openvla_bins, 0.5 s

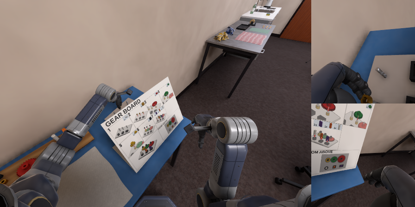R 183 129 525, 0 70 72, 0 -72 70, 96, tips 15 -12 123, 21 106 124, 4 106 125, -13 107 122, -28 104 102. L -233 13 765, 0 70 72, 21 70 -68, 11, tips 15 -32 125, 23 -58 125, 6 -59 126, -10 -43 56, -22 -42 51. Base. Head 0 46. Camera 1477, 0 -70 -72

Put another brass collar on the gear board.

128 128 128 128 128 128 255 128 128 128 128 128 128 128 128 128 128 128 128 128 128 128 128 135 136 128 128 128 0 127 129 128 128 128 128 128 128 128 128 128 128 128 128 128 128 128 128 128 128
